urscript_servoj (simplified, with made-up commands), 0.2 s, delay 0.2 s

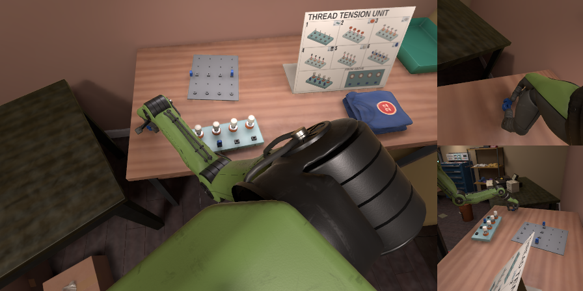R joints 22 -3 77 -62 -3, 612 -123 5, 0 1 -100, 100 7 0, 9, tips 18 29 106, 18 64 108, 6 43 68, -10 41 60. Torso joints 744. Base. Head -40 62. Camera 99 -42 680, 36 -30 -88, -64 -77 0
servoj([0.3800, -0.0527, 1.3510, -1.0822, -0.0603])
rq_move(230)
set_thumb([0.018, 0.029, 0.106])
set_index([0.018, 0.064, 0.108])
set_middle([0.006, 0.043, 0.068])
set_ring([-0.010, 0.041, 0.060])
set_torso([0.744])
set_base([0.000, 0.000, 0.0000])
set_head([-0.6983, 1.0819])

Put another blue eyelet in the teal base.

servoj([0.3517, -0.0419, 1.3724, -1.0551, 0.2230])
rq_move(237)
set_thumb([0.017, 0.031, 0.105])
set_index([0.018, 0.060, 0.106])
set_middle([0.006, 0.044, 0.067])
set_ring([-0.010, 0.042, 0.059])
set_base([0.000, 0.000, 0.0002])
set_head([-0.6968, 1.0819])
